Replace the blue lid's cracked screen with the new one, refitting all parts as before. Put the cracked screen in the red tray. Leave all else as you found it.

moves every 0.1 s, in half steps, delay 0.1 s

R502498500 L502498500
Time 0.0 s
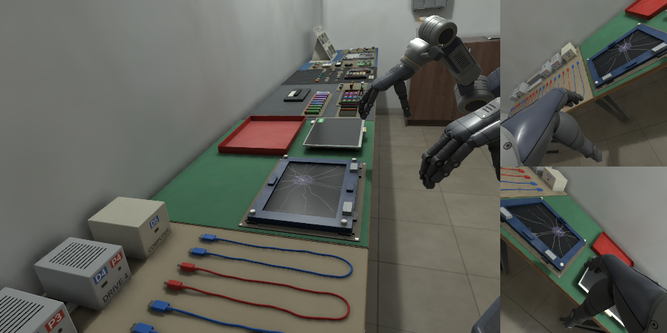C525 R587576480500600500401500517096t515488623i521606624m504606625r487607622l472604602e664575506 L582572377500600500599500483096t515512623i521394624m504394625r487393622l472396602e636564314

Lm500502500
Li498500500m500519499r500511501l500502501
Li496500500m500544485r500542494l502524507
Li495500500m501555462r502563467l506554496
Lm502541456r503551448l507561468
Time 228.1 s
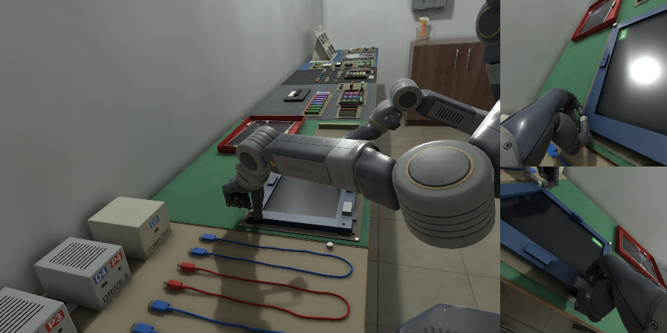C525 R560608460500600500406500533007t518531607i518562608m507544569r490540561l479539555e653592441 L489608415500600500543500410002t518466606i519443608m506457568r491460561l479461555e547550331

Lm500500497r499499498l500499498
R504496501m500500497l500501498 Li501505498m500499498
hold
Rt500502498r499501499l500501499 Lt500497499m500499499r500499499l500499499
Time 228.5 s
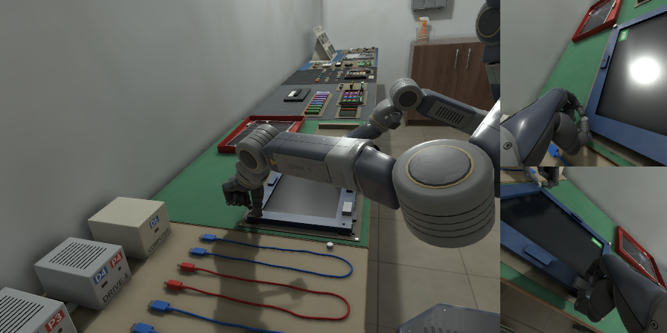C525 R560607460500600500406500533007t518531607i518562608m507544565r490541558l478541553e653592441 L489607415500600500543500410002t518466606i519443608m506456565r490459558l479460553e547550330

hold
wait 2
Rt500502499i501497499 Li500504498r500499500
Rt500501500i500499500 Lt500499499i500501499
Rt500499500i500501500 Lt500501500i500499500r500501500
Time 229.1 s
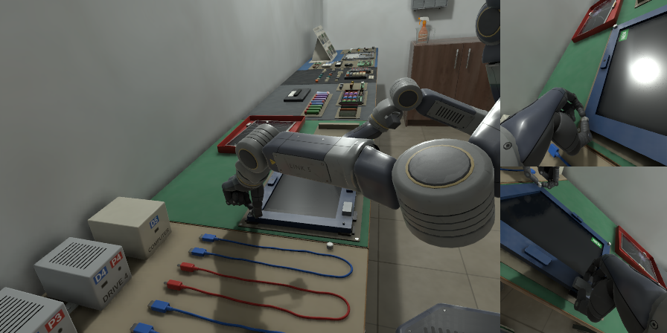C525 R560607460500600500406500533007t518531607i518562608m507544564r490542558l478541552e653592441 L489607415500600500543500410002t518466607i519443608m506455564r490459558l478459552e547550330

Rt500497500i500502500 Lt500503500i500498500r500501500
Ri500502500 Lt500504500i500496500
Rt500499500 Lt500505500i500496500
Ri500502500m500499504r500500502l500499502 Lt500502500i499494500m500501504r500500502l500501503
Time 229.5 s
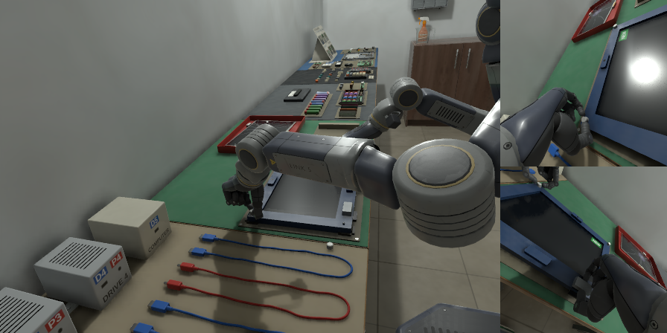C525 R560607460500600500406500533011t518528607i518564609m507544564r490542558l478541552e653592441 L489607415500600500543500410007t518470606i519440608m506455564r490459558l478459552e547550331

Rt500501500i500501499m500500506l501498505 Lm500500506r500501506l500501504
Rm500500506r500499506 Li499498499m500500506l500501503
Rm500500506l500500503 Lm500500505l500500502
Rr500499505l500500502 Lm500501504r500500502l500500502
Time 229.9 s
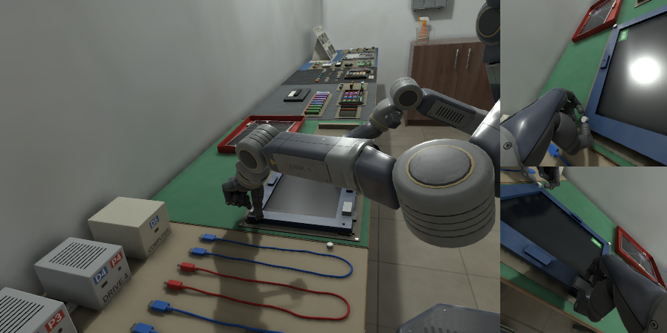C525 R560607460500600500406500533010t518529607i518565608m507543571r490541563l479540557e653592441 L489607415500600500543500410010t518471606i518436608m506456571r490460563l478460556e547550331

Rr500500502l500500502 Lr500500502
R502496502r500500502 L504494499r500500502l500500502
R503484517500496500500 L516484491500498500500e501488482
R505474538500490500500 L530474479500492500500l501500501
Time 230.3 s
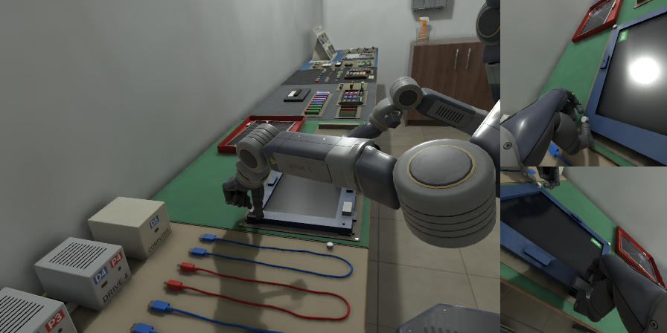C525 R560606460500600500406500533010t518529607i518565608m507543574r490540566l478539559e653592442 L489606414500600500543500410010t518471606i518436608m506457574r490460565l478460558e547550330

R510482565500482500500 L554480461500486500500l501501501
R511494583500474500500 L573490445500482500500
R511498583500472500500 L583498438500478500500
R509500573500472502500 L583500438500478500500e568512431
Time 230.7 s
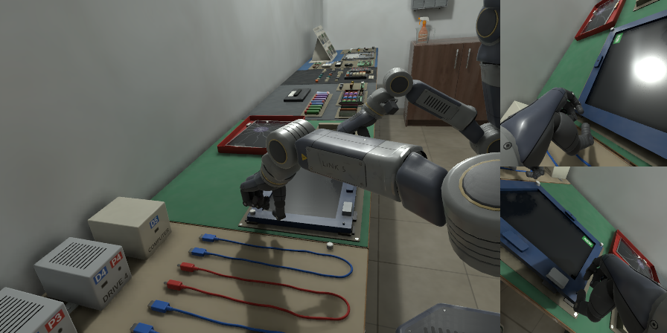C525 R561603475500600500402500518010t518529607i518565608m507543574r490540566l478539559e650594454 L501603405499600500553501415010t518471606i518436608m506457574r490460566l479461559e554549318

R507504558500474502500 L580500440498478498500e571510438
R504508543500476500500 L578500441498478498500e573514446
R504508523500486500500 L569500448500478500500e573518459
L559502458500478500500e567518470
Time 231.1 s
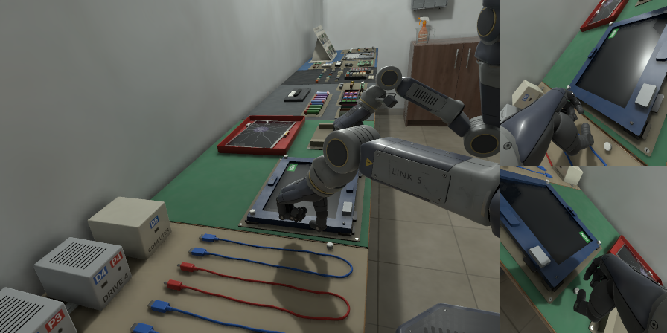C525 R562605487500600500400500500010t518529607i518565608m507543574r490540566l478539559e650594466 L518603392499600500567501426010t518471606i518436608m506457574r490460566l479461559e570553304

L545506466498480498500
L533508474498482498500
L519506487
hold
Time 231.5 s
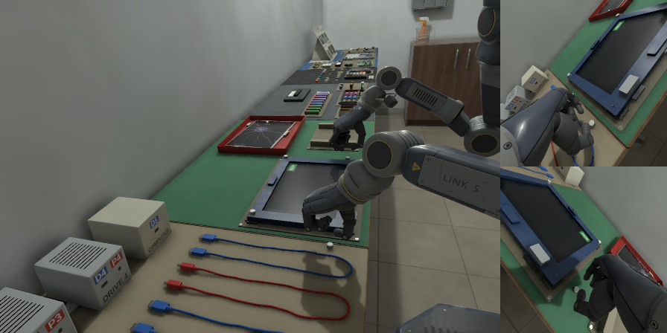C525 R563605487500600500400500499010t518529607i518565608m507543574r490540566l478540559e650594466 L527605385500600500577500436010t518471606i518436608m506457574r490460566l479461559e584557299

L502500500500500500500
hold
hold
R502498500
hold
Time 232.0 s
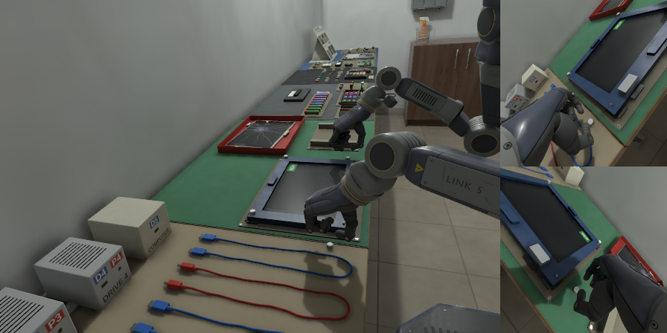C525 R562605487500600500400500499010t518529607i518565608m507543574r490540566l478539559e650594466 L527605385500600500577500436010t518471606i518436608m506457574r490460566l479461559e584557299

hold
R504518501 L500516500
R506536501 L500534500
R504536501 L500536500
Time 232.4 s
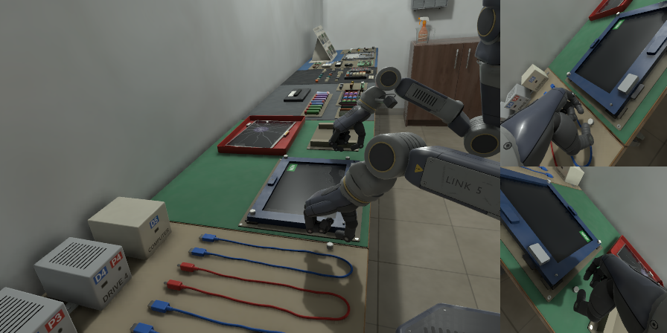C525 R563607487500600500400500499010t518529607i518565608m507543574r490540566l478540559e650594460 L527607385500600500577500436010t518471606i518436608m506457574r490460566l479461559e585559299

R502526500 L500526500
R502518502 L502518500
R504514503 L502512500
hold
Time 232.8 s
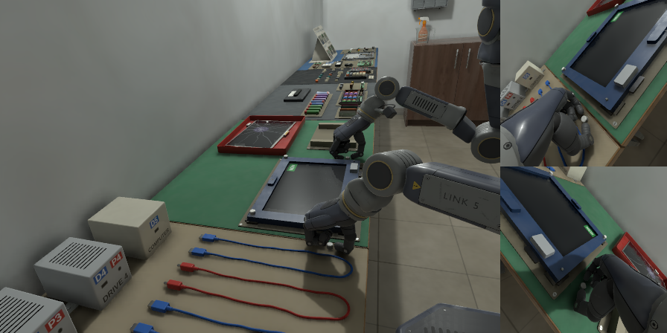C525 R563613487500600500400500499010t518529607i518565608m507543574r490540566l478540559e649594455 L527613385500600500577500436010t518471606i518436608m506457574r490460566l479461559e586561300

R502502500
Ri499500501
Rt499500500 Lt499500500i499500501
Rt500504500i500497501 Lt499496500i500503501
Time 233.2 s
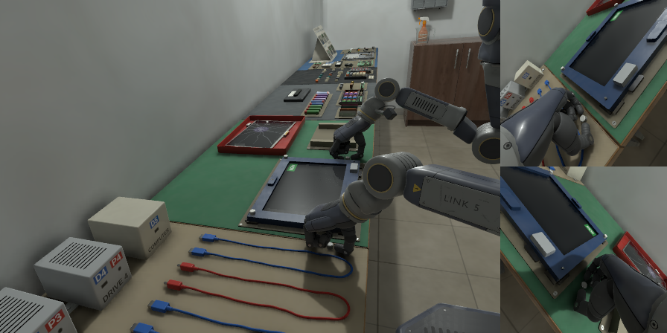C525 R563613487500600500400500500009t518529606i518564607m507543574r490540566l478539559e649594455 L527613385500600500577500436010t518471606i518436607m506457574r490460566l479461559e586561300

Rt500505500i501496501 Lt499495500i500504500
Ri500495500 Lt500496500i500505500
Ri500495500 Lt501497500i501505500
Ri500496500
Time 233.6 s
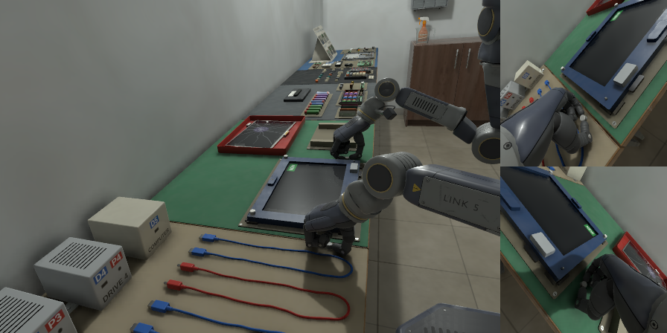C525 R563613487500600500400500500003t518534606i518560607m507543574r490540566l478539559e649594455 L527613385500600500577500436003t517467606i518440607m506457574r490460566l479461559e586561300

Rt500498500i500499500 Lt500503500i500500501
Rt500501499i500498499m500500498r500500498l501500499 Lt500500499i500501499m500500499r500499499l500500499
Rt500502498i500497498m500500497r500500497l501500497 Lt500498498i500503498m500500497r500500497l500500497
Rt501504498i501496499m500500497 Lt501496498i501504498l501500497
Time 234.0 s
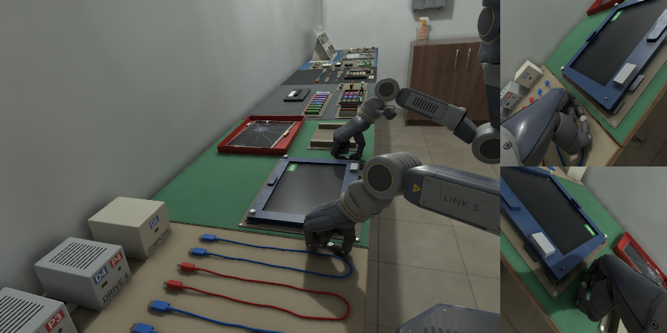C525 R563613487500600500400500500003t518533606i518559607m507543573r490540565l479539559e649594455 L527613385500600500577500436003t517467606i518441607m506457573r490460565l479461559e586561300

R502496498m500500497r500500497 L502494500i501504499m500500497r500500497
R502488498t500504499m500500497r500500497l501500498 L502486500t500497499m500500497r500500497l501499498
R502472498i500496499m500500497l501501498 L504470503t500496499i500504499m500500497l500500498
R503460494500496500500m500500497r500500497l500501498 L507460507500502500500m500500497r500500497l500500498
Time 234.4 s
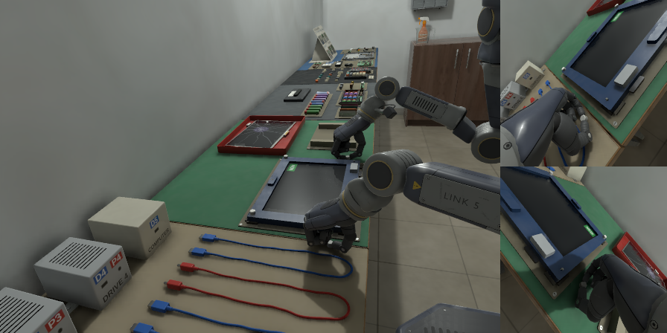C525 R563612487500600500400500500002t518534606i519558608m507543569r490540561l479540555e649594456 L527611385500600500577500436002t518466606i519442607m506457569r490460561l479460555e586560300

R502466476500484500500t501504498i501495498m500500497l500500498 L518466522500516500500m500500497r500500497l500500498
R502480456500470500500t501505498m500500497r500501497l500500498e504498533 L531480538500530500500i501505498m500500497l500499498
R503492450500460500500 L537490543500538500500
R504498454500458500500m500501498r500501498l500501498 L535496541500542500500m500499498r499499498l500499498
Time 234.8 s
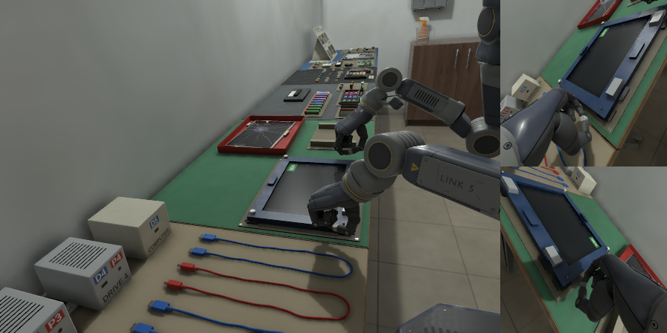C525 R563606480500600501401500484001t518534606i519558608m507543565r490541558l479540553e650594464 L532605391500600500567500425001t517466606i519443607m506457565r491460558l479460553e582557299

R503502462498460500500 L529502532500540500500
R503504472498466500500 L520504522500534500500e469472502
R503504484500480500500m500501499r500501499l500501499 L512502512502520500500t501495498m500499499r500498499l500499499e482482501
hold
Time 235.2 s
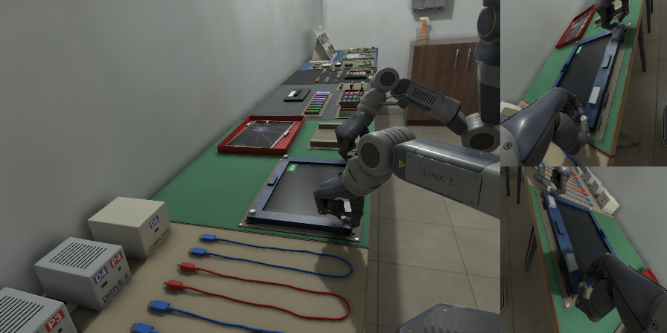C525 R563606473500600501410500457002t518534606i519558608m507544563r490541557l478541551e650593470 L537606397500600500543500410002t517466606i519443608m506455564r490459557l478459551e574550300

hold
hold
hold
Rt501506498i501494497r499501500 L500504502
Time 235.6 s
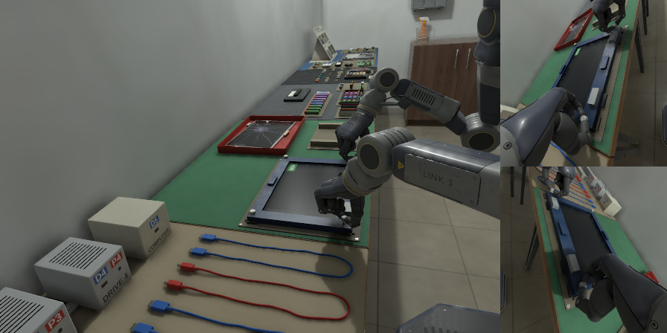C525 R563606472500600501410500457002t518534606i519558608m507545563r490542556l478542551e650593470 L537606397500600501543500410002t518466606i519443608m506455563r490458556l478458551e574550300

R502504502t501509496i501491495l500500501 L500506502t501491496i502508496
R502506500 L500506500
R502506500t501510496 L500506500i501509495r500499500
R502506500i502491495l501500500 L502506500t501491496
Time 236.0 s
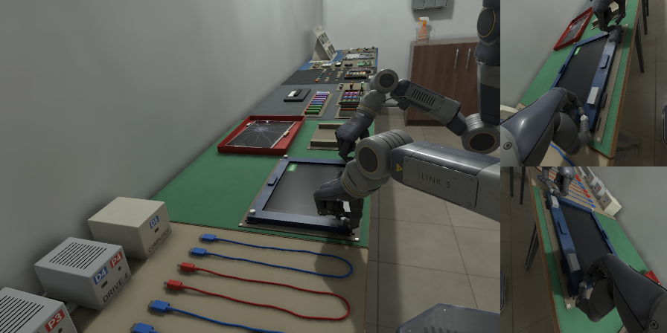C525 R563607473500600500410500457002t518535606i518557608m507545563r489543556l478542551e650593469 L536607397500600500543500410002t517466606i519443608m506455563r490457556l478458551e574551300

R502506500 L502506500
hold
hold
hold
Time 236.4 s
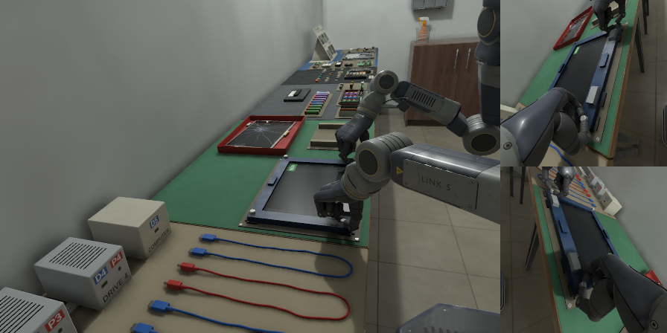C525 R563608473500600500410500457001t517535606i519557608m507545563r489543556l478542551e650593468 L536608397500600501543501410002t517466606i518443607m506455563r490457556l478458551e574552300

hold
hold
Rt501505498i500495498 Lt501495498i501505498
Rt501500500i500499500 Lt501500500i500501500
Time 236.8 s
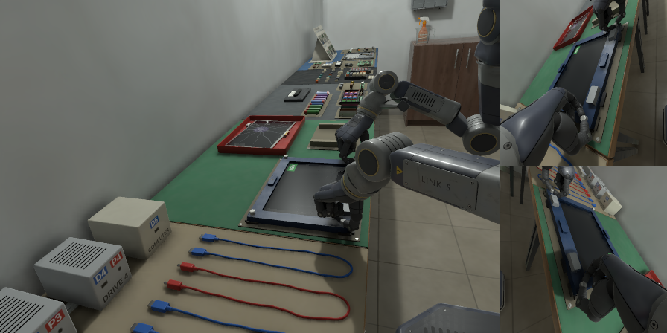C525 R563608473500600500410500457002t517535606i519557608m507545563r489543556l478542551e650593468 L536608397500600501543501410002t517466606i519443607m506455563r490457556l478458551e574552300

Rt500498500i500501500 L502500500t500502500i500499500
Rt500497500i501503500 Lt500503500i500497500
Rt500496500i500504500 Lt500504501i500496500
Rt500495501i499506500m500499503r500499502l500499501 Lt499505501i499494500m500501503r500501502l500501501
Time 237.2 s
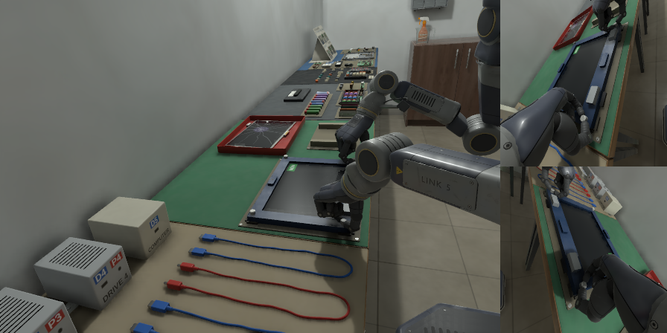C525 R563608473500600500410500457006t517531606i519560608m507545563r489543556l478542551e650593468 L536608397500600500543500410007t518469606i518440608m506455563r490457556l478458551e574552300

Rt500498500m500499507r500498504l501498505 Lt500502500m500501506r500500504l501502505
Rm500498507r500499503l500499503 Lm500502507r500501504l500501504
Rm500499507r500499507l501497504 Lm500501507r500503504l501502504
Rl501498503 Lm500500505r500503504l500501504
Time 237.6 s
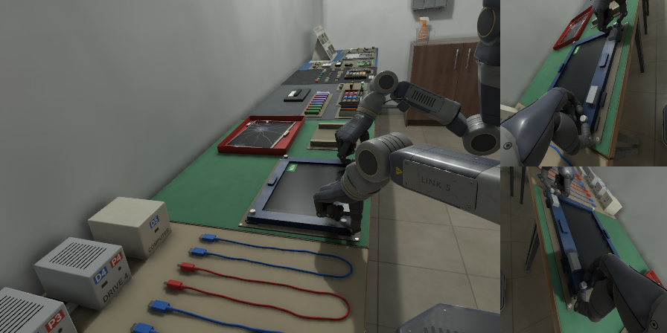C525 R563608473500600501410500457010t517529606i518565608m507543571r490541561l478540555e650593468 L536608397500600500543500410010t518471607i518435608m506457571r490459561l478460555e574552300

Rm499501503 L502498500r500501505l501501504
Rl500500502
R502492500m500500501r500500501 L502492500m500500501r500500502
R502482500m500500501 L502480500r500500501
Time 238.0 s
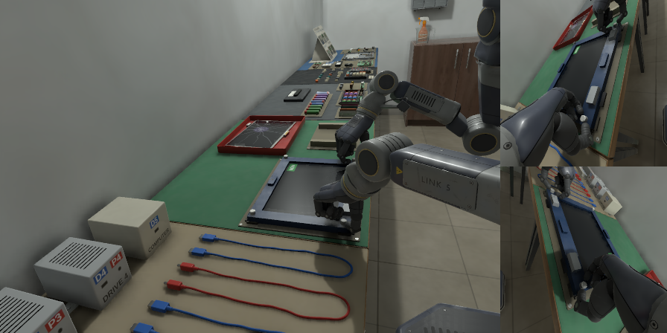C525 R563608473500600500410500457010t517529606i518565608m506544573r490541565l479538558e650593468 L536608397500600501543500410010t518471606i518435608m506457573r490460565l479461559e574552300

R511480504l500501501 L508478491l500500501
R528488511 L515488476
R531496510 L517500473
R518498503 L511510484
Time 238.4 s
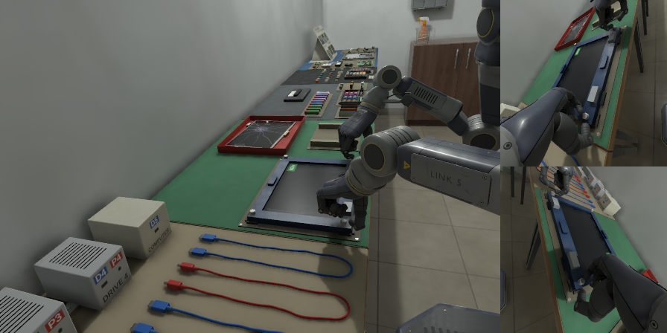C525 R567605474500600500410500457010t517529606i518565608m506543574r490540566l478539559e650594466 L539605394500600501543501410010t518471606i518435608m506457574r490460566l479461560e577549297

L503518496
R500502502 L500522502498500500500
L500526500
R502502500 L503532496i499498504
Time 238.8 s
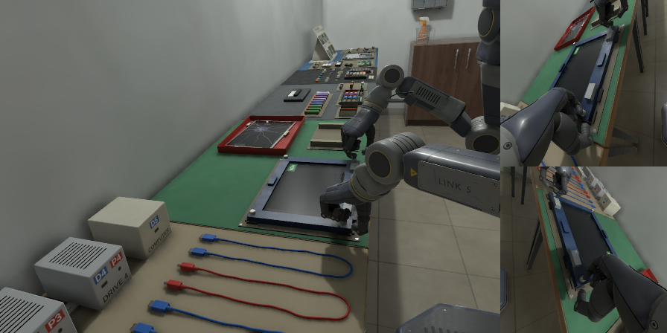C525 R568605475500600500410500457010t517529606i518565608m506543574r490540566l478539559e650594465 L539607394499600501543502410009t518471606i518438604m506457574r490460566l479461560e578550297

R502504498 L503534494i499496506
R500510498 Li498495508
R498516500 L506522491i498493510
R500522500 L506508491i498492511
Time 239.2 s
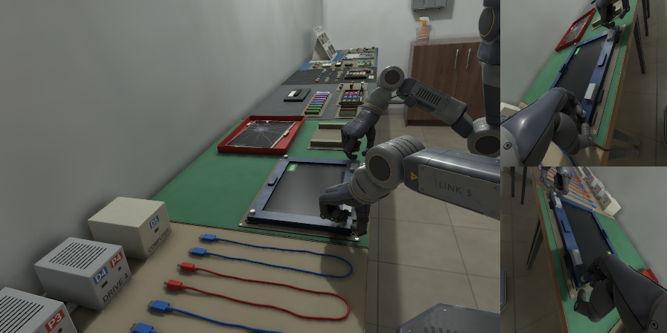C525 R568606474499600500410500457010t517529606i518564607m506543574r490540566l478539559e650594463 L538608394499600503543503410008t518471606i519439602m506457574r490460566l479461560e579551298

R502528502i499501502 L503496493i498491511
R502534502 L501488496i498492508
R504534503i498503506 L496488509i498493506
R505532505i498504509 L489494528i498495503
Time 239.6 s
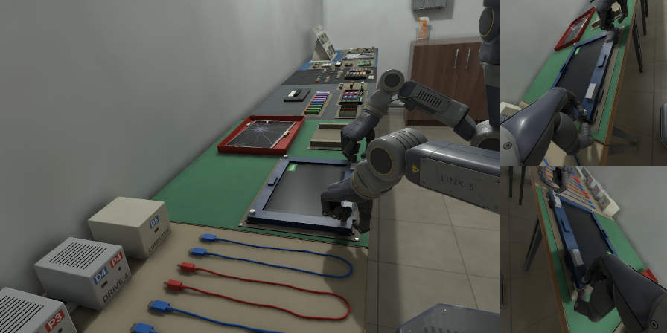C525 R567608474497600500410497457008t517529606i519562601m506543574r490540566l478539559e650594458 L539605393500600501543501410011t518471606i517433612m506457574r490460566l479461560e578550297

R505524505i498505510 L488504530i499498500
R506510503i497506512 L494512519i501502497
R506498503i497507512 L499514506i502505495e497502504
R506488503 L502512502e500498500
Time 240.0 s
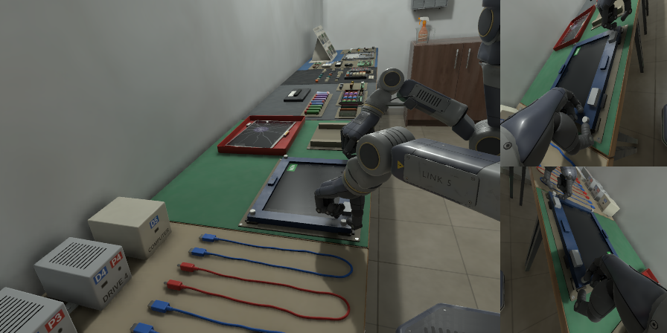C525 R568606474498600500410498457009t517529606i518562608m506543574r490540566l478539559e650594462 L537607397500600500543500410012t518471606i517432611m506457574r490460566l479461560e573551301

R494488499i498507507e503494547 L500508500i501503497
R476496489i498506504e500492557 Li500501499
R474504485i499504501e497494540
R487512492i500501498e499498504
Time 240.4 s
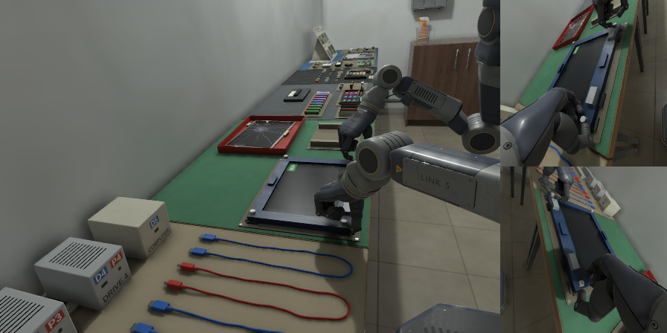C525 R564605473500600500410500457012t517529606i516569614m506544574r490540566l478539559e650593471 L537608398500600500543500410010t518471606i518435608m506457574r490460566l479461560e573551301

R498516498i501496495e501502484
R502514498i501496495e502502480
R502510500e502502488
hold
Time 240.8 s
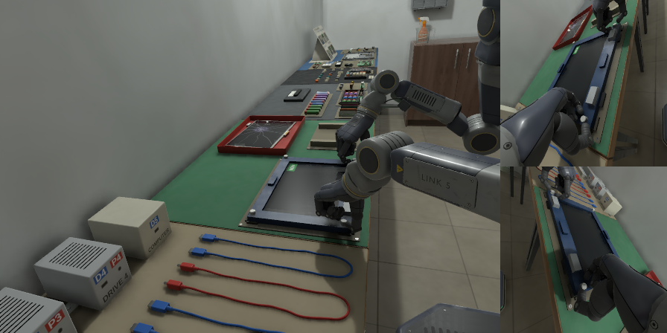C525 R564608472500600500410500457010t517529606i517565609m506544574r490540566l478539559e650593468 L537608397500600500543500410010t518471606i518435608m506457574r490460566l479461560e574551300

Ri500499499
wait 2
Rt500504500i501495500 Lt500496500i500505500
hold
Rt500504500i500495500 Lt500496500i501505500
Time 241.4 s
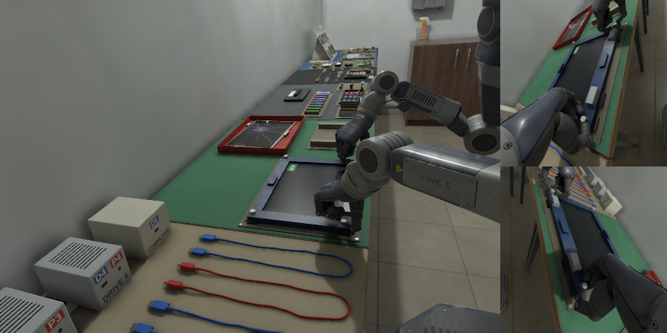C525 R563608472500600501410500457006t517532607i518562608m506544574r490540566l478539559e650593468 L537608397500600500543500410006t518468607i518438608m506457574r490460566l479461560e574551301

Ri500495500 Li501505500
Rt500497500i500495500 Lt500503500i501505500
Ri501495500 Li500505500
Rt500501499i500499499l501500500 L502500500t500500499i500502498l500500499
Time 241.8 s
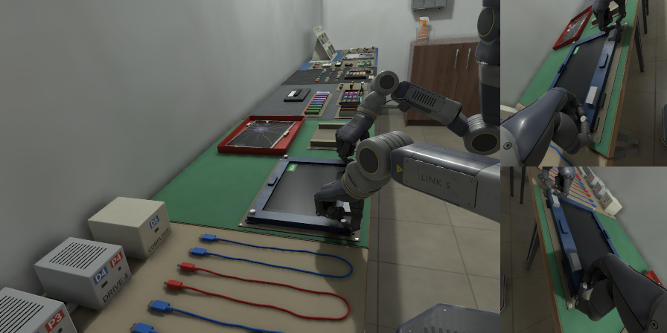C525 R563608472500600500410500457004t517532607i518558608m506543574r490540566l478539559e650593468 L537608397500600500543500410004t518469607i519442609m506457574r490460566l479461560e574551301

R504500501t501504498i501497497m500500497r500500498l501500498 Lt500496498i500503497m500500497r500500497l500500498
Rr500500497 Ll501500497
Rt501504499i501496498m500500497l501500497 Lt500496499i500504499m500500497r500500497
Rt500503499m500500497r500500497 Li501504498m500500497r500500497l501499497
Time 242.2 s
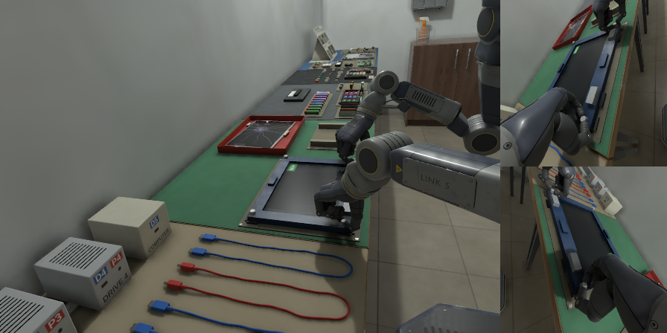C525 R564608472500600501410500457002t518533606i519558607m506544571r490540563l479539557e650593468 L537608397500600500543500410002t518467606i518443608m506457571r490460563l479461557e574551301

R502496498m500500497r500500497l500500498 L502496500m500500497r500500497
R502494500m500500497l500500498 L502494500m500500497r500500497l500500498
R502494500m500500497r500500497l500500498 L502494500m500500497r500499497l500500498
R502494498 L502494500
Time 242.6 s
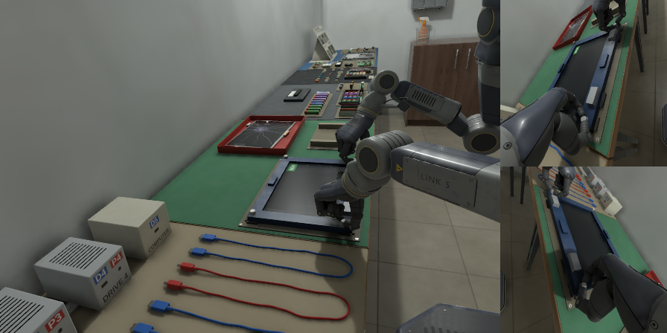C525 R564608472500600501410500457002t518534606i519557608m506544567r490540560l479539554e650593469 L537608397500600500543500410002t518467606i519443608m506457567r491460560l479461554e573551300

Rm500500497r500501498l500501498 Lm500499498l500499499
hold
Lm500499498r499499499l500499499
Rm500501499r500501499l500501499
hold
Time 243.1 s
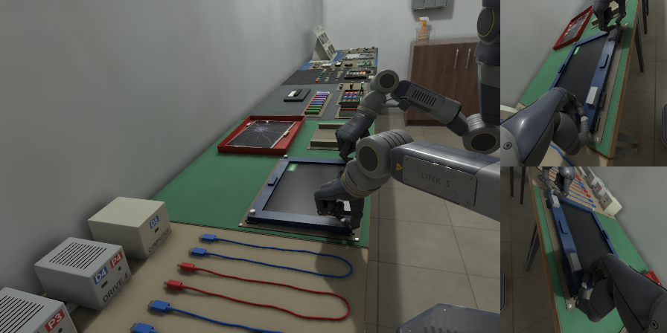C525 R564607472500600501410500457002t518534606i519557608m506544565r490541558l478540553e650593469 L537607397500600500543500410002t518466606i519443608m506455565r490459558l479460553e573551300

hold
Rt500501499i500498499 Lt500499499i500502499
Rt500500499i500499500m500499500 Lt501500500i500501500
Rt500498500i500502500 Lt500502500i500498500
R502498500t500497500i500503499 Lt500503500i500497499
Rt500495501i500504499 Lt500505501i500496499
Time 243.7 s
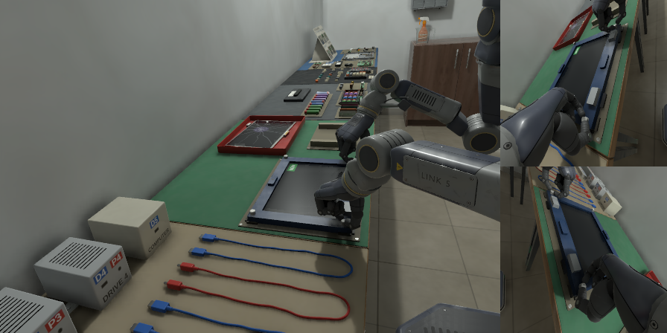C525 R564607472500600500410500457003t518533606i519558608m506544564r490542558l478541552e650593469 L537607397500600500543500410003t518467607i519442608m506455564r490458558l478459553e573551300

Rt499492500i499510500m500500503r500500502l500500502 Lt499507501i499491500m500501503r500500502l500500502
Rt497485501i498516500m500500506r500500504l500500503 Lt499513501i498484500m500501506l500501504
Rt497482509i497522510m500500506r500499503l501498505 Lt496518508i497478509m500500506r501503504
Rt499481516i498521517m500500506r500500502l500499503 Lt498519515i498475518m500500506r500503504l500500503
